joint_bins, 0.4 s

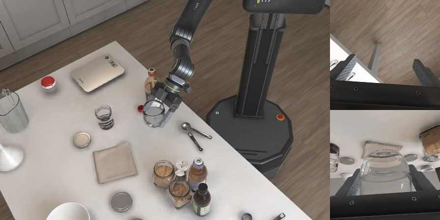R joints 0 24 111 -9 -78 49, 491 -445 152, 52 -48 -71, 68 74 1, 87. L joints 46 10 65 12 -110 7, 641 234 195, 0 0 -100, 0 100 0, 110. Torso joints 806. Camera 1276 -253 1168, -62 -12 -77, -13 99 -5

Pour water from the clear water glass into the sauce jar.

134 135 120 126 115 147 178 128 128 128 128 128 128 255 128
